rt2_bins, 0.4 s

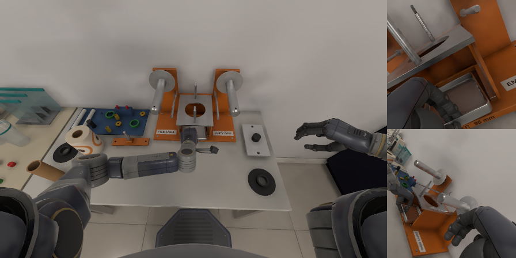R 348 -362 261, 31 35 -88, 59 66 47, 30, tips 14 25 124, 23 70 125, 6 69 126, -10 40 66, -22 39 60. L 492 -7 41, 35 -13 -93, -94 -11 -34, 0, tips 15 -40 124, 23 -53 126, 6 -53 125, -10 -43 56, -22 -42 51. Base. Head 0 54. Camera 105 -1 670, 58 0 -81, 0 -100 0

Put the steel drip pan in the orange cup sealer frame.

0 128 128 128 128 128 128 176 128 128 128 128 128 128 128 128 128 128 128 128 128 128 128 157 128 120 127 115 128 254 128 128 128 128 128 128 128 128 128 128 128 128 128 128 128 128 128 128 128 128
